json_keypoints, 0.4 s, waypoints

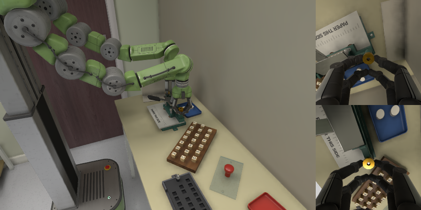R 615 -176 902, 0 0 -100, 98 -20 0, 20, tips 18 -17 146, 18 19 147, -18 7 143, -18 -5 143. L 618 22 903, 0 0 -100, 31 95 0, 22, tips 18 19 147, 18 -19 147, -18 -6 143, -18 7 143. Base. Camera 324 -962 1514, 18 81 -57, 97 -24 -4
{"right": {"points": [616.0, -176.0, 1022.3, 595.7, -172.4, 902.3, 635.3, -180.4, 902.2], "thumb": [18.4, -17.2, 146.4], "index": [18.4, 19.2, 146.6], "middle": [-18.4, 6.9, 142.7], "ring": [-18.4, -5.4, 142.7]}, "left": {"points": [618.3, 22.4, 1022.6, 624.8, 42.0, 902.6, 611.6, 2.2, 902.7], "thumb": [18.1, 18.7, 146.8], "index": [18.4, -19.3, 146.6], "middle": [-18.4, -5.7, 142.5], "ring": [-18.4, 6.5, 142.5]}, "base": [0.0, 0.0, 0.000]}

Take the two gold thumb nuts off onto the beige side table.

{"right": {"points": [629.1, -173.5, 1023.0, 617.9, -180.4, 902.9, 640.3, -165.9, 903.0], "thumb": [18.4, -5.3, 141.5], "index": [18.4, -0.4, 139.6], "middle": [-18.4, 1.6, 140.6], "ring": [-18.4, -0.1, 140.4]}, "left": {"points": [618.3, 33.5, 1023.4, 613.9, 46.0, 903.4, 622.5, 20.6, 903.4], "thumb": [18.1, 5.3, 141.9], "index": [18.4, -1.5, 140.0], "middle": [-18.4, -0.1, 140.0], "ring": [-18.4, 1.2, 140.1]}, "base": [0.0, -0.3, 0.000]}
